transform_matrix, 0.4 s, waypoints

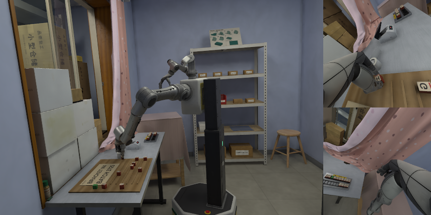R 407 -239 484, 0 0 -100, 100 0 0, 104, tips 9 -10 133, 25 112 135, 7 113 135, -11 113 131. L 459 502 41, 0 0 -100, -74 67 0, 7, tips 16 -34 134, 17 -68 135, 7 -47 74, -11 -44 65. Base. Camera -474 1725 598, 43 -89 -14, -90 -42 -7
right matrix: 0.000 1.000 -0.002 0.407 1.000 0.000 -0.002 -0.239 -0.002 -0.002 -1.000 0.484; gripper: 0.104; thumb: 0.009 -0.010 0.133; index: 0.025 0.112 0.135; middle: 0.007 0.113 0.135; ring: -0.011 0.113 0.131
left matrix: -0.675 -0.738 0.002 0.459 -0.738 0.675 0.000 0.502 -0.002 -0.001 -1.000 0.041; gripper: 0.007; thumb: 0.016 -0.034 0.134; index: 0.017 -0.068 0.135; middle: 0.007 -0.047 0.074; ring: -0.011 -0.044 0.065
base: 0.000 0.000 0.000

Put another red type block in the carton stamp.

right matrix: 0.000 1.000 -0.002 0.407 1.000 0.000 -0.001 -0.240 -0.001 -0.002 -1.000 0.484
left matrix: -0.767 -0.642 0.021 0.461 -0.642 0.767 -0.005 0.467 -0.013 -0.017 -1.000 0.080; gripper: 0.000; thumb: 0.018 -0.053 0.128; index: 0.020 -0.049 0.129; middle: 0.007 -0.047 0.069; ring: -0.011 -0.046 0.060
